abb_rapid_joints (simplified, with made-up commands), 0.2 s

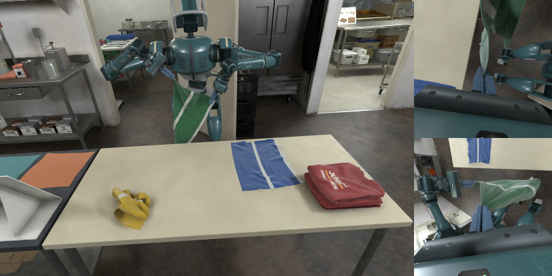R joints 81 50 -54 110 119 -81 -132, 402 -100 1166, -5 70 -71, 24 -69 -69, 2. L joints 87 51 -84 115 103 -68 -28, 408 95 1020, 0 -48 -88, -100 0 0, 2. Torso joints 416. Base. Camera 1582 54 1524, -85 1 -53, 4 100 -5
T_ROB_R: MoveAbsJ [80.6,50.4,-54.2,109.7,118.7,-81.3,-132.2], v10, fine, tool0;
T_ROB_R: g_MoveTo 1.9;
T_ROB_L: MoveAbsJ [87.0,50.6,-84.2,115.3,102.7,-68.4,-27.6], v10, fine, tool0;
T_ROB_L: g_MoveTo 2.0;
Set_torso [416.3];
Set_base [0.0,0.0,0.0];

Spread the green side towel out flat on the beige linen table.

T_ROB_R: MoveAbsJ [74.8,54.1,-54.3,112.8,116.1,-78.0,-135.3], v200, fine, tool0;
T_ROB_R: g_MoveTo 4.3;
T_ROB_L: MoveAbsJ [90.6,47.3,-86.4,115.4,99.5,-75.4,-22.8], v80, fine, tool0;
T_ROB_L: g_MoveTo 0.0;
Set_base [0.2,-0.2,0.0];
